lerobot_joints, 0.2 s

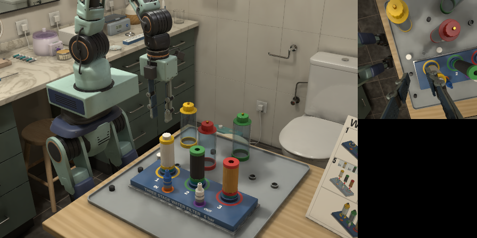R joints -11 10 -23 120 5 51 -108, 408 -68 206, 1 0 -100, 100 6 1, 41. Torso joints 435. Base. Camera 1167 -946 794, -55 70 -47, 79 61 -2
{"j1.pos": -10.8, "j2.pos": 9.5, "j3.pos": -22.8, "j4.pos": 120.2, "j5.pos": 4.8, "j6.pos": 50.7, "j7.pos": -108.2, "grip.pos": 30, "t1.pos": 434.6, "forward.pos": 0.0, "left.pos": 0.0, "turn_left.pos": 0.0}

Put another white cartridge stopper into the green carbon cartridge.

{"j1.pos": -12.1, "j2.pos": 10.4, "j3.pos": -21.6, "j4.pos": 127.1, "j5.pos": 5.5, "j6.pos": 43.5, "j7.pos": -104.2, "grip.pos": 30, "t1.pos": 434.5, "forward.pos": 0.0, "left.pos": -0.1, "turn_left.pos": 0.0}
